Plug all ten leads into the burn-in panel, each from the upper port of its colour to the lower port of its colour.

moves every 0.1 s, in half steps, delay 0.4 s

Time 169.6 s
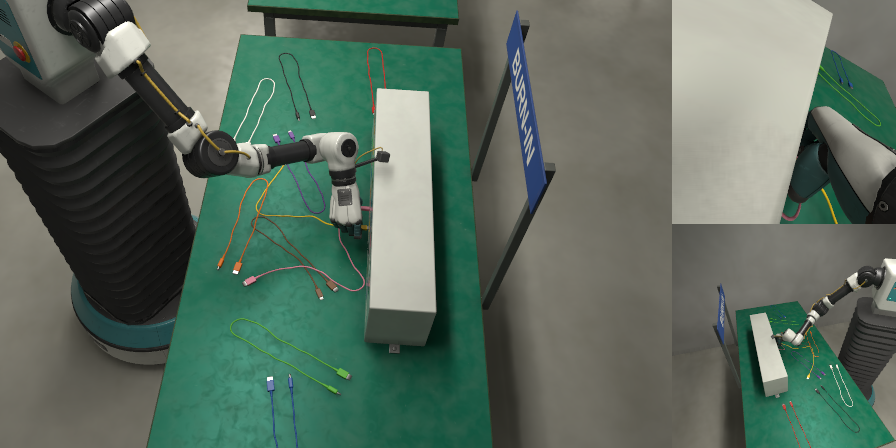C555 R521822472524597497496497400000t519535606i519554608m506546563r490544556l478542550e436755473

hold
R502496502
R502498502
hold
R502498502
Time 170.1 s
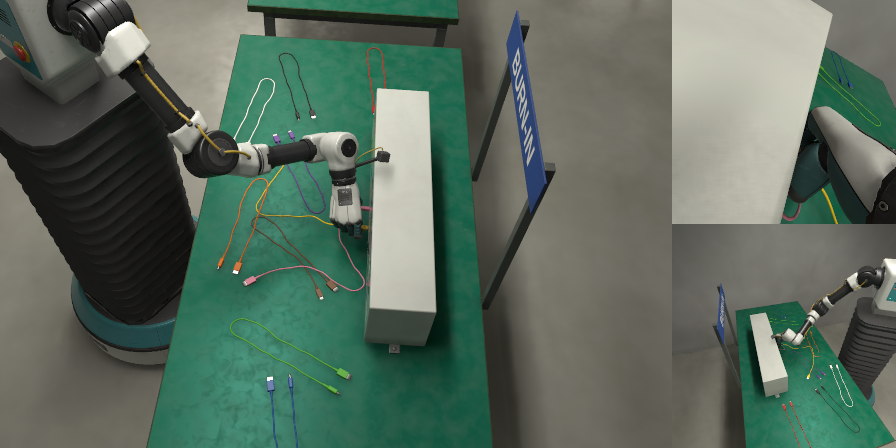C555 R521822472524597497496497400000t519535606i519554608m506546563r490544556l478542550e436755473

R502500502
hold
hold
hold
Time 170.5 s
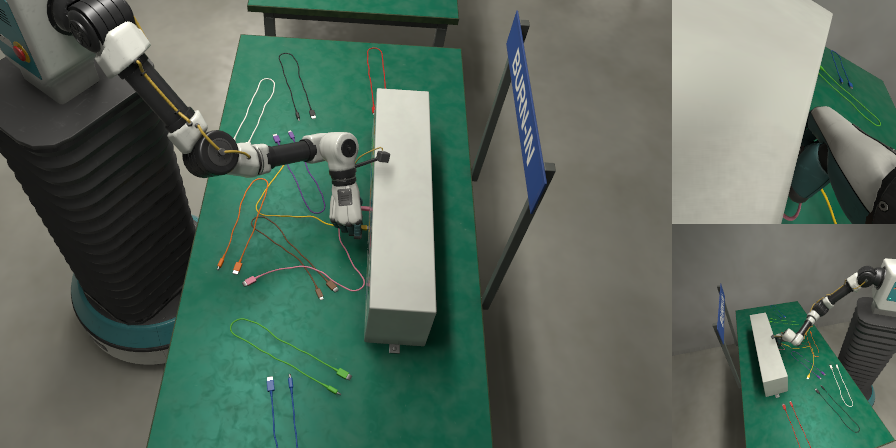C555 R521822472524597496496497400000t519535606i519554608m506546563r490544556l478542550e436755474

hold
R502496502
R502494502
hold
R502494502
R502492502
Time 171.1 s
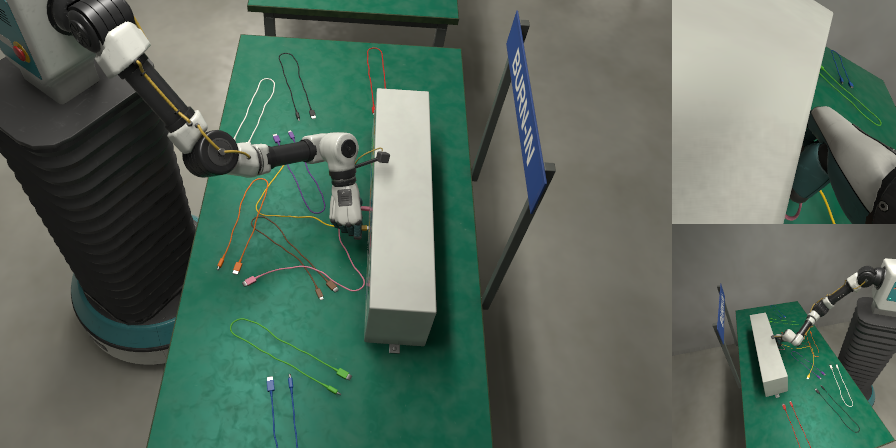C555 R521823472524597497496497400000t519535606i519554608m506546563r490544556l478542550e436755474

hold
R502492502
hold
hold
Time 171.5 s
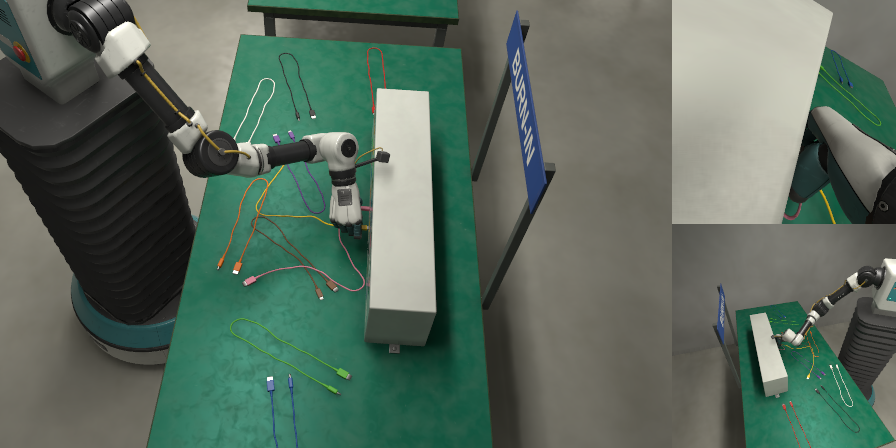C555 R521823472524597497496497400000t519535606i519554608m506546563r490544556l478542550e436755474

hold
R502494500
hold
R502496500
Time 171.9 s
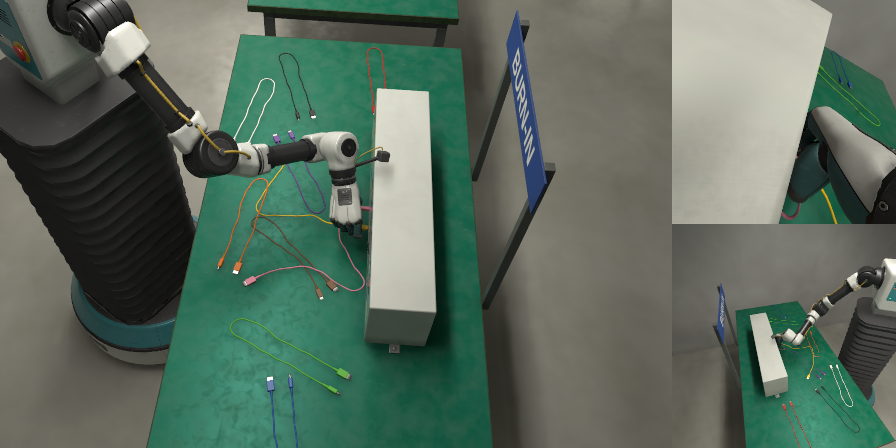C555 R521822472524597497496497400001t519535606i519554608m506546563r490544556l478542550e436755474

R502498500
hold
R502498500
R502500500
hold
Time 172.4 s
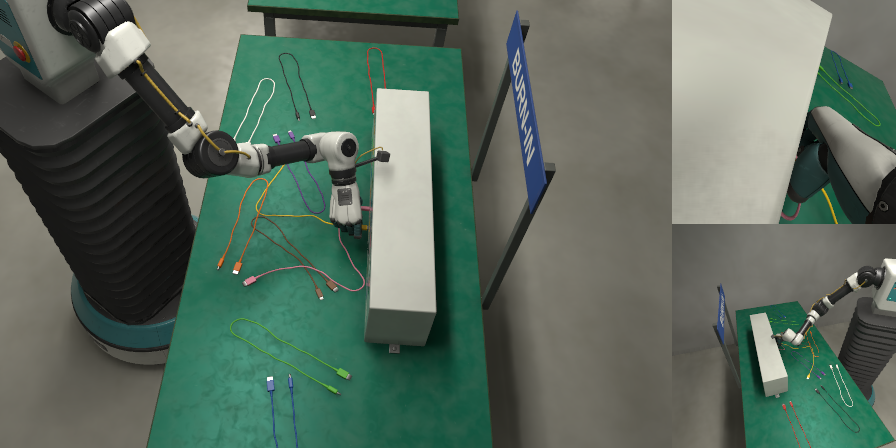C555 R521822472524597497496497400001t519534606i519554608m506546563r490544556l478542550e436755473

hold
hold
hold
R502494500
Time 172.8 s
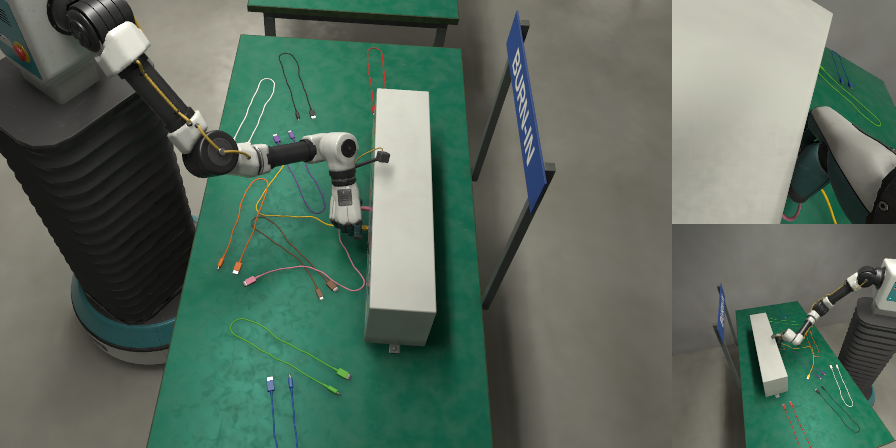C555 R521822472524597497496497400000t519535606i519554608m506546563r490544556l478542550e436755474

hold
R502494498
hold
hold
hold
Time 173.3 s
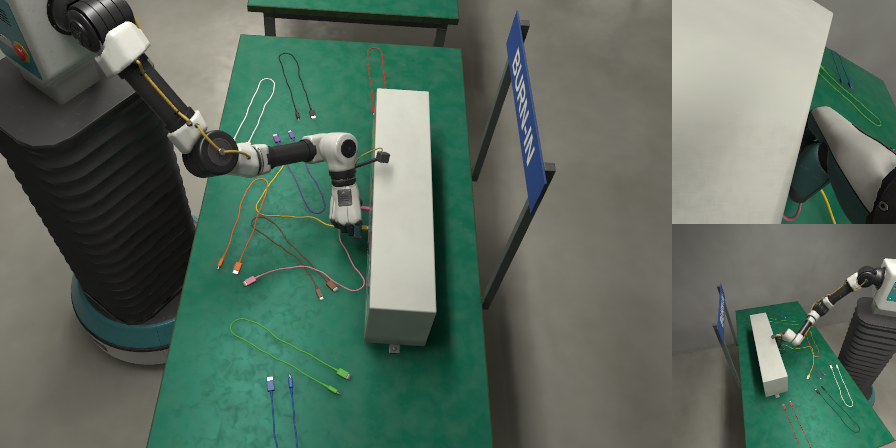C555 R521823472524597497496497400000t519535606i519554608m506546563r490544556l478542550e436755474

hold
R502496502
R502496504
R502498504
R502496504
hold
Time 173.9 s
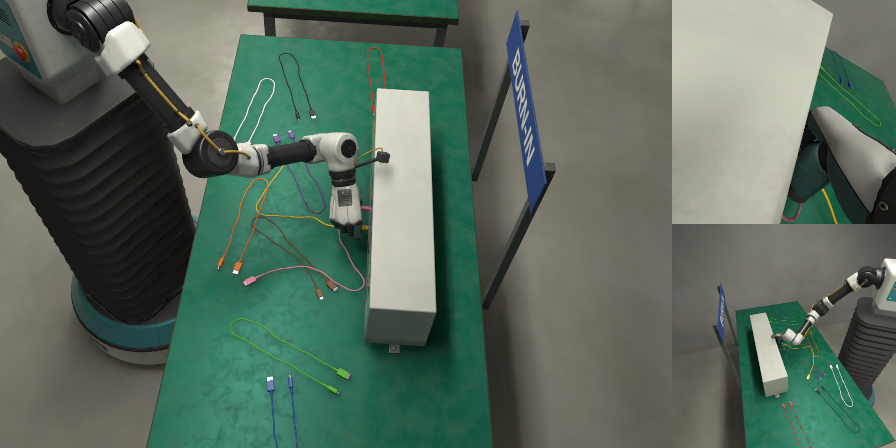C555 R521822472524597497497497400000t519535606i519554608m506546563r490544556l478542550e436755473

R502496504
hold
R502496506
hold
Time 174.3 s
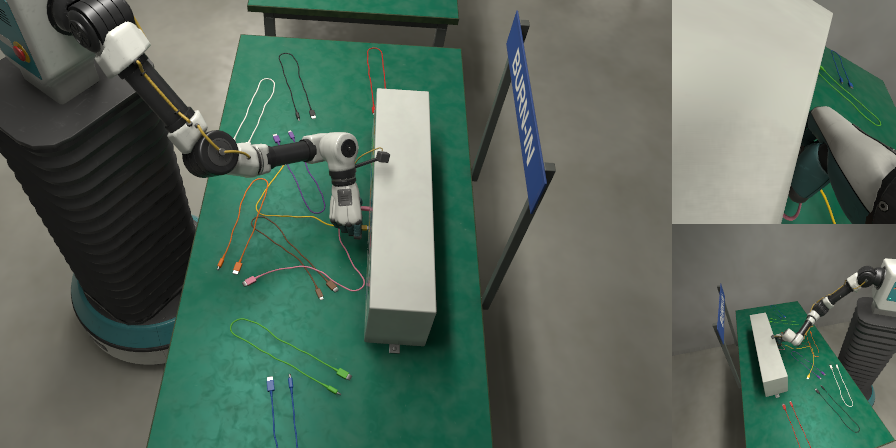C555 R521823472524597497496497400000t519535606i519554608m506546563r490544556l478542550e436755474

Rt502522485i507474477
hold
hold
R502496500498500494500
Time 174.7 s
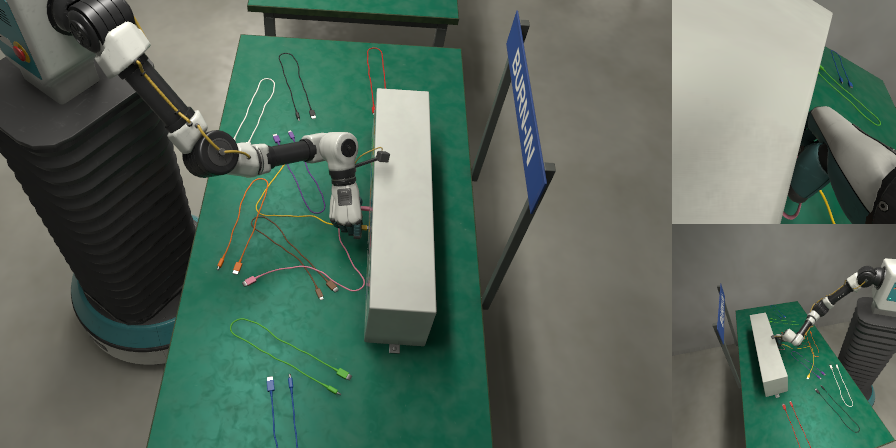C555 R521823472524597496496497400001t520535606i519554608m506546563r490544556l478542550e436755474

R502496498499500490500
R502498498499498488500
R502498500499500490500
R502500502499500488500
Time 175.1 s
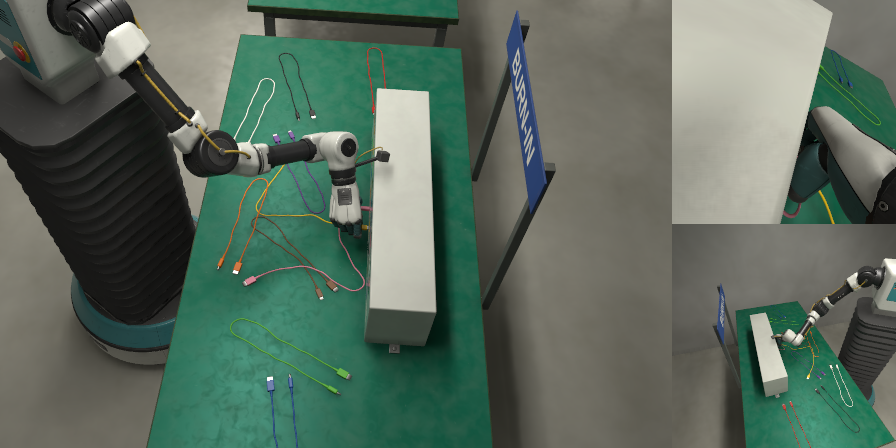C555 R521823472524597496496497400001t520535606i519554608m506546563r490544556l478542550e436755474

R502500502501500488500
R502500502501500488500
R502498502499500490500
hold
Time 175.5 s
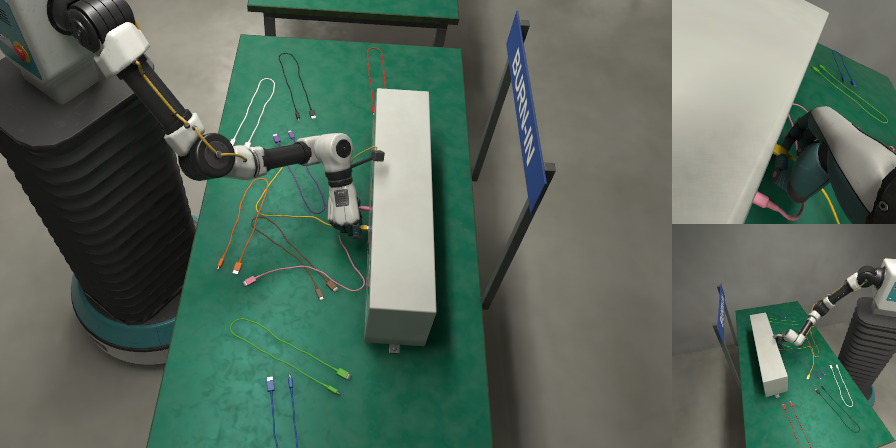C555 R521823472531595495496497400000t519535606i519554608m506546563r490544556l478542550e434756472

hold
hold
R504494502502500508500
R504492502501500516500
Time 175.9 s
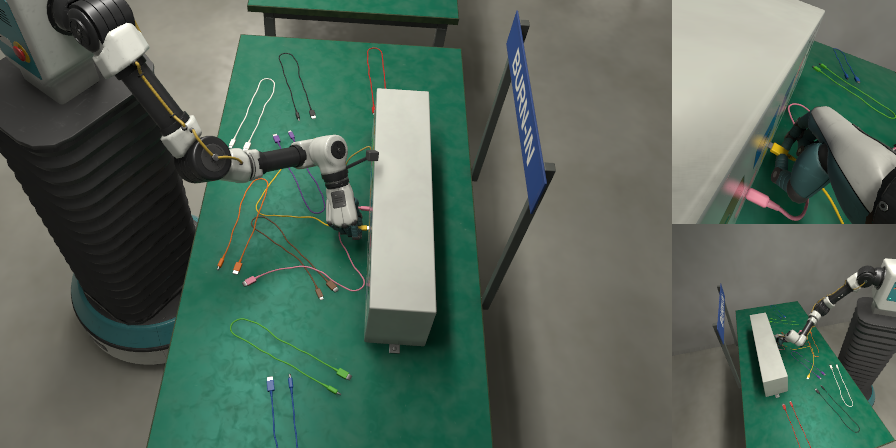C555 R521823472538592495496497400000t519535606i519554608m506546563r490544556l478542550e432757471

R504490500501496520500
R504490500501494520500
R504490500501492518500
R504490500501494514500
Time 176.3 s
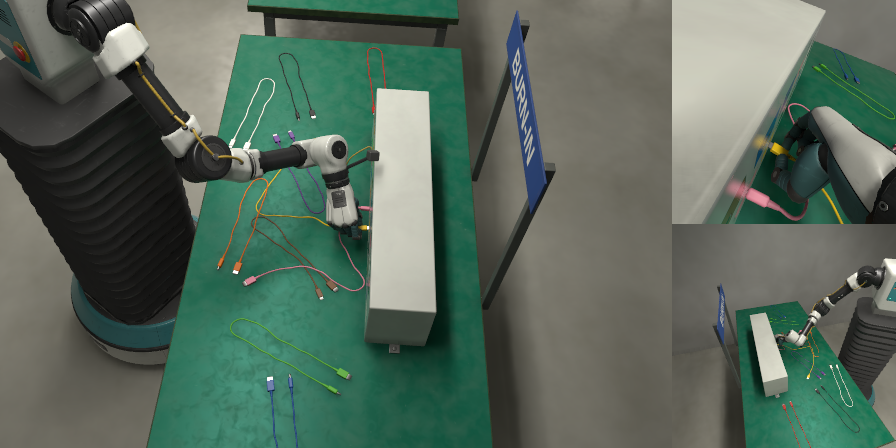C555 R521823472536593496496497400000t519535606i519555608m506546563r490544556l478542550e432757472

R504492502501504510500
R502494506500514508500
R502496508500514504500
hold
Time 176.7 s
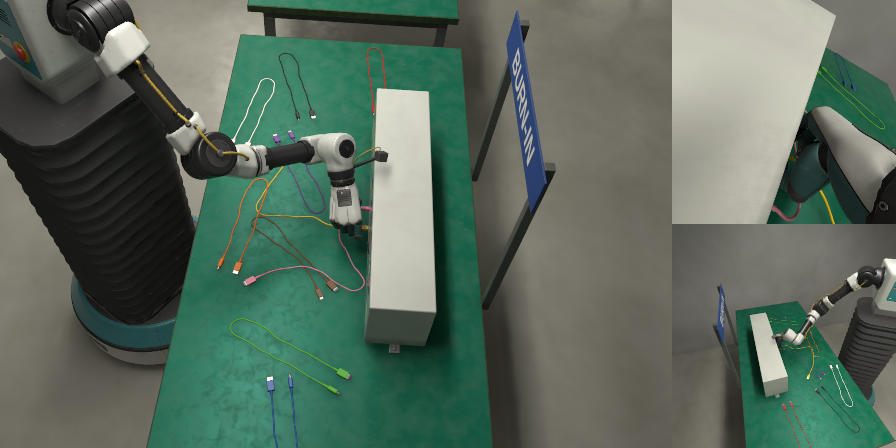C555 R521823472525597497500497400000t519535606i519555608m506546563r490544556l478542550e435755473

hold
hold
R502494502500502504500
hold
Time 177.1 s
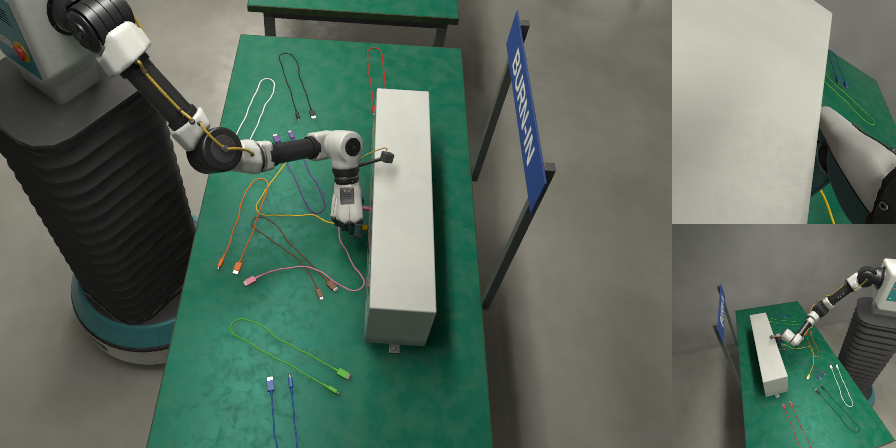C555 R521822472519598496494497400000t519535606i519555608m506546563r490544556l478542550e438755476

R504494500500494506500
R504494498500484506500
R502494498502484506500t502522486
R502494498502490506500
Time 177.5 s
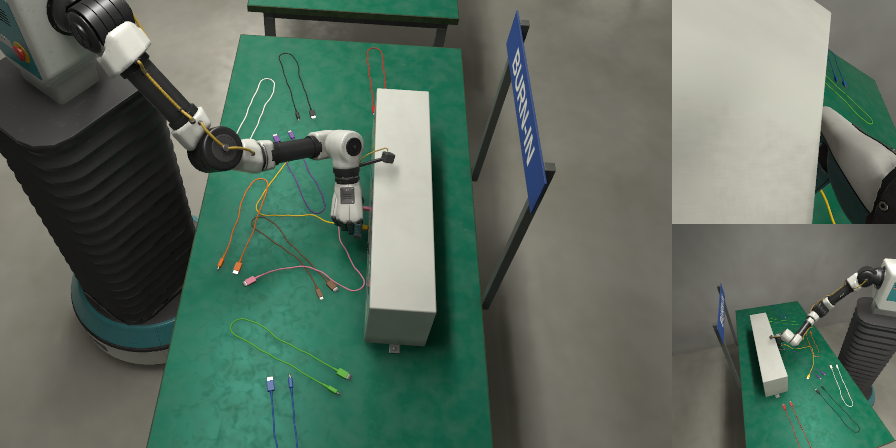C555 R521822472518598496493497400000t519535606i519555608m506546563r490544556l478542550e438755477

R504494502500500506500
R504494506500508506500
R502496508500508504500
hold
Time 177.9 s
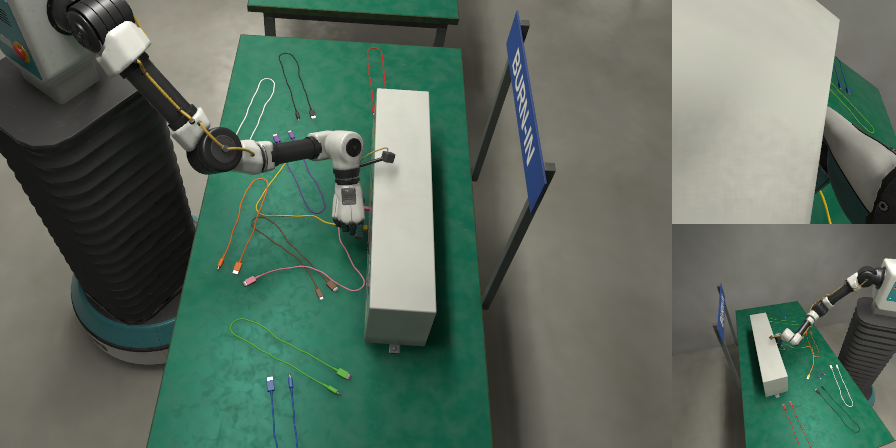C555 R521822472515599497500497400000t519535606i519555608m506546563r490544556l478542550e438754475

hold
hold
R502496504502500504500
R502494504502500508500
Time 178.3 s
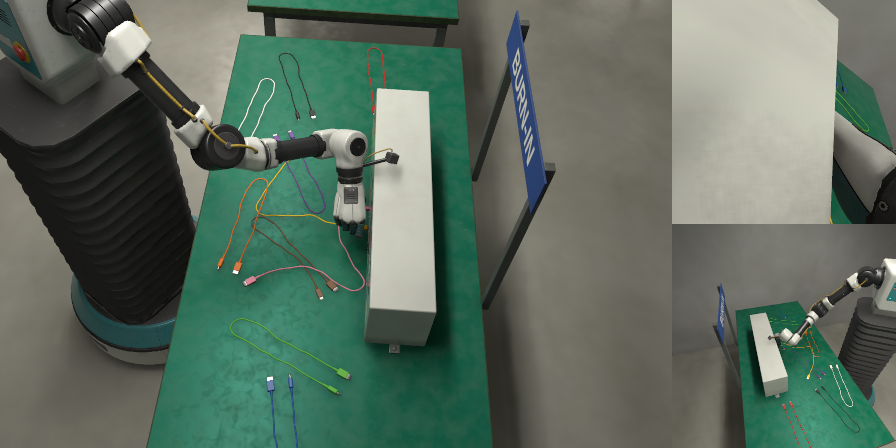C555 R521821472511599497497497400000t518535606i519555608m506546563r490544556l478542550e440754478

R504494504500504504500
R504496506500506498500
R504500506498502492500
R504500504499496490500
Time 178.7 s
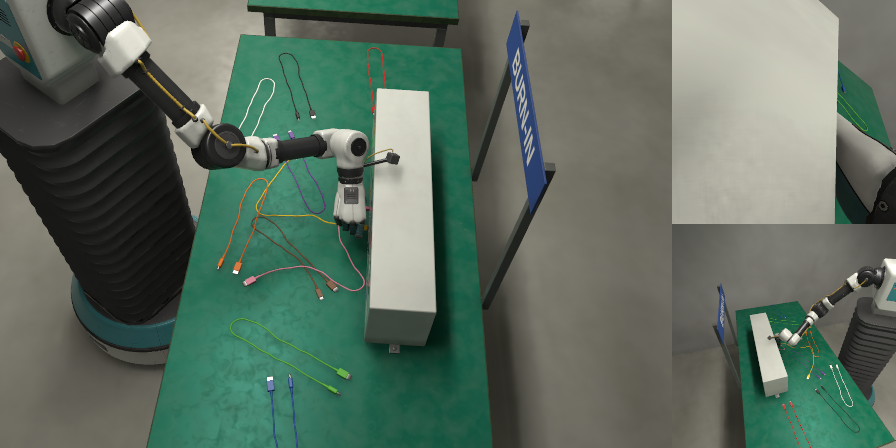C555 R521821472510600497497497400000t518535606i519555608m506546563r490544556l478542550e440754478

R504500502500492492500
R504496502500492498500
R506494502502494506500
R506494504501500510500
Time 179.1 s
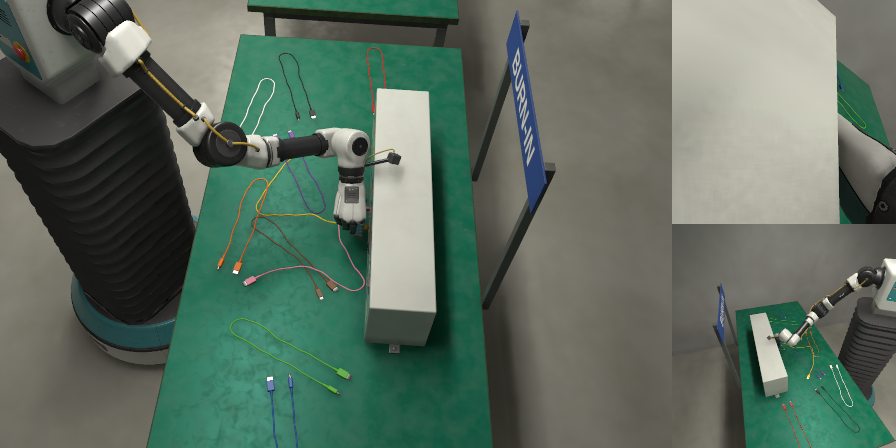C555 R521822472511599496494497400000t518535606i519555608m506546563r490544556l478542550e440754480

R504494506500502504500
R504496506500502498500
R504498506
hold
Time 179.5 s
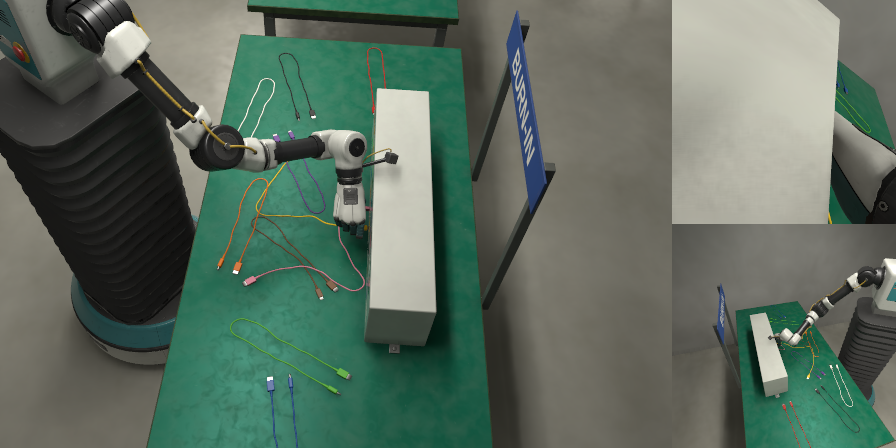C555 R521822471511599497498497400000t517535606i519555608m506546563r490544556l478542550e439754477

hold
hold
R502500506497504490500
R500502506491506483500
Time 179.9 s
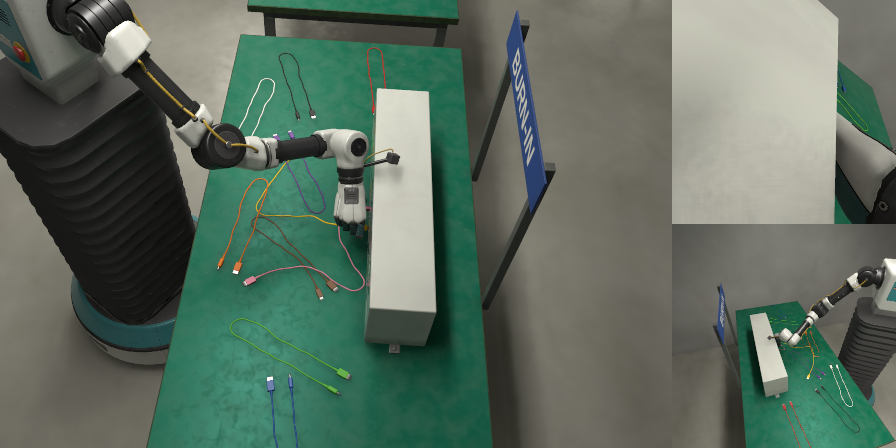C555 R521821472511599497497497400000t517535606i519555608m506546563r490544556l478542550e440754478

R500500506489504485500
R502498506490502493500
R502496506494500500500
R502496504
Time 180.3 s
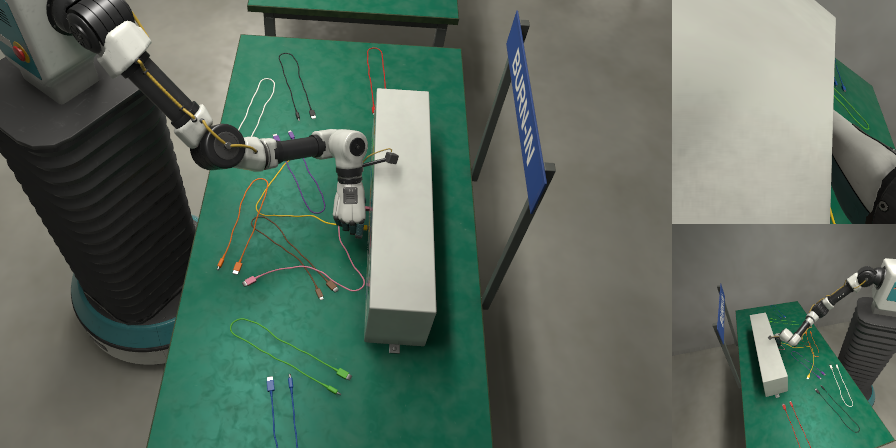C555 R521822472515599495495496400000t517535606i519555608m506546563r490544556l478542550e439754478

hold
hold
R502496504494500500500
R502496504490500499500
